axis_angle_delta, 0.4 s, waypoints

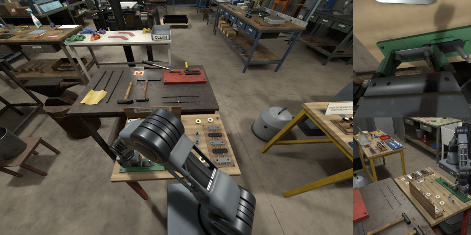R 307 390 35, -1 0 -100, 1 -100 0, 80. Base. Camera 18 163 724, 66 -3 -75, -5 -100 0

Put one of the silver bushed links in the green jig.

position: 0.1 0.0 -0.1; rotation: -1.00 0.04 0.00 0.5; gripper: 9.0
base: 0.0 0.0 0.0
